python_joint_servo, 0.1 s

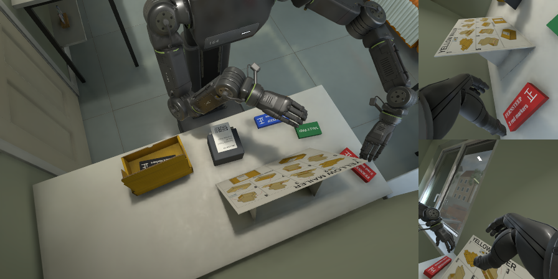R joints 24 4 -26 133 24 -69 23, 468 47 1104, 35 64 -69, 72 29 63, 52, tips 13 7 105, 18 72 105, 4 72 105, -10 72 102, -24 74 92. L joints 56 57 -63 71 108 -44 -84, 619 351 886, 42 9 -90, -34 94 -7, 75, tips 12 5 105, 18 -83 106, 3 -83 105, -11 -84 103, -23 -81 89. Torso joints 732. Base. Camera 703 -307 1740, -36 14 -92, 37 93 0
right.servo_j([0.415, 0.069, -0.458, 2.315, 0.416, -1.213, 0.408])
right.gripper.move(0.052)
right.move_thumb(0.013, 0.007, 0.105)
right.move_index(0.018, 0.072, 0.105)
right.move_middle(0.004, 0.072, 0.105)
right.move_ring(-0.010, 0.072, 0.102)
right.move_little(-0.024, 0.074, 0.092)
left.servo_j([0.969, 0.996, -1.098, 1.236, 1.877, -0.773, -1.472])
left.gripper.move(0.075)
left.move_thumb(0.012, 0.005, 0.105)
left.move_index(0.018, -0.083, 0.106)
left.move_middle(0.003, -0.083, 0.105)
left.move_ring(-0.011, -0.084, 0.103)
left.move_little(-0.023, -0.081, 0.089)
torso.move(0.732)
base.move(0.000, 0.000, 0.000)

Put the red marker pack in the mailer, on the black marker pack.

right.servo_j([0.414, 0.069, -0.459, 2.315, 0.416, -1.212, 0.408])
right.move_ring(-0.010, 0.073, 0.102)
left.servo_j([0.949, 0.898, -1.108, 1.079, 1.894, -0.731, -1.618])
left.gripper.move(0.078)
left.move_thumb(0.012, 0.006, 0.105)
left.move_index(0.018, -0.084, 0.106)
left.move_middle(0.003, -0.085, 0.105)
left.move_ring(-0.011, -0.085, 0.103)
left.move_little(-0.023, -0.084, 0.088)
